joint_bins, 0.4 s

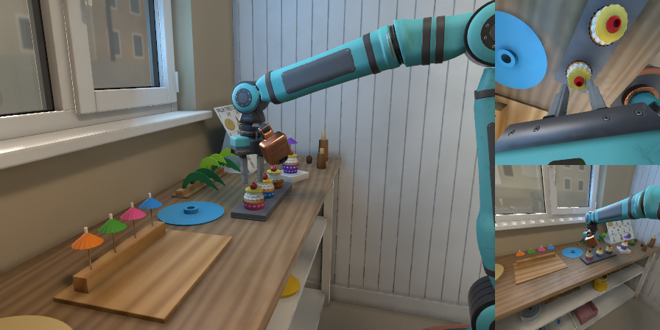R joints -10 3 104 0 73 -139, 669 105 104, -1 0 -100, -53 -85 0, 34. Camera 87 903 373, 58 -78 -23, -80 -60 -2

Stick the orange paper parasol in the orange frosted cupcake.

104 136 108 137 144 175 72
